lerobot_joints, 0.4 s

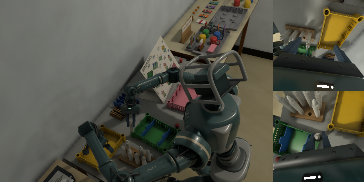R joints 79 11 -77 77 -79 77 -51, 457 90 120, -21 49 -85, 92 40 0, 23. L joints 101 61 -91 89 -71 93 -65, 477 316 196, -3 -26 -97, 100 -8 -1, 110. Torso joints 263. Base. Camera -150 789 1291, 43 -57 -70, -85 -52 -10
{"right_j1.pos": 78.6, "right_j2.pos": 11.1, "right_j3.pos": -77.4, "right_j4.pos": 76.9, "right_j5.pos": -78.6, "right_j6.pos": 76.8, "right_j7.pos": -51.3, "right_grip.pos": 21, "left_j1.pos": 101.2, "left_j2.pos": 61.5, "left_j3.pos": -91.2, "left_j4.pos": 89.2, "left_j5.pos": -70.8, "left_j6.pos": 92.9, "left_j7.pos": -64.9, "left_grip.pos": 100, "t1.pos": 263.2, "forward.pos": 0.0, "left.pos": 0.0, "turn_left.pos": 0.0}

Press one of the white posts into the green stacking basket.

{"right_j1.pos": 79.2, "right_j2.pos": 11.0, "right_j3.pos": -77.2, "right_j4.pos": 76.9, "right_j5.pos": -78.4, "right_j6.pos": 77.3, "right_j7.pos": -50.8, "right_grip.pos": 0, "left_j1.pos": 101.2, "left_j2.pos": 61.5, "left_j3.pos": -91.1, "left_j4.pos": 89.2, "left_j5.pos": -70.8, "left_j6.pos": 92.9, "left_j7.pos": -64.8, "left_grip.pos": 100, "t1.pos": 263.9, "forward.pos": -0.1, "left.pos": -0.1, "turn_left.pos": 0.0}
